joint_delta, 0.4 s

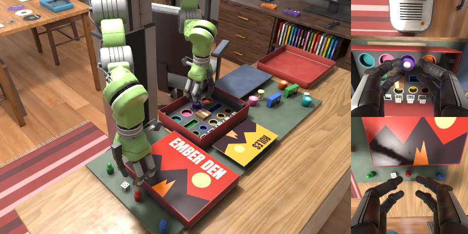R joints 31 36 -4 80 122 147 91, 523 -438 928, 0 0 -100, 100 -1 0, 26, tips 18 -21 146, 18 21 147, -18 21 147, -18 -21 147. L joints -39 -19 44 84 124 142 73, 356 0 873, 0 -1 -100, 1 100 -1, 34, tips 19 25 147, 18 -25 147, -18 -25 147, -18 25 146. Torso joints 763. Base. Camera 969 -731 1546, -55 54 -63, 70 71 0

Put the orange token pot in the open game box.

R500500500500500500500501t500500500i500500500m500500500r500500500 L623433615488436579313501t500500500i500500500m500500500r500500500 B500500500
